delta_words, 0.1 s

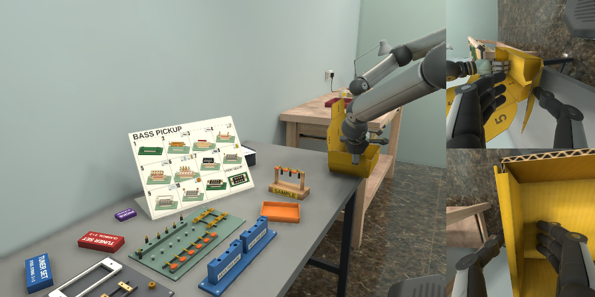R 609 492 1379, 5 100 9, -53 10 -84, 54, tips 0 -37 145, 23 35 146, 0 35 146, -23 35 146. L 490 385 1102, 40 58 71, -29 81 -50, 47, tips 0 31 144, 23 -33 146, 0 -33 146, -23 -33 146. Base. Camera 516, -1 31 95, 100 4 0

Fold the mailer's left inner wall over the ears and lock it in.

R right 2 down 8 tipaway 1 tipright 1 open 3t500500500i500502502m500502501r500503501 L right 8 up 17 away 34 tipnear 1 cw 2 open 3t500503501i500502501m500502500r500501501 B500500500
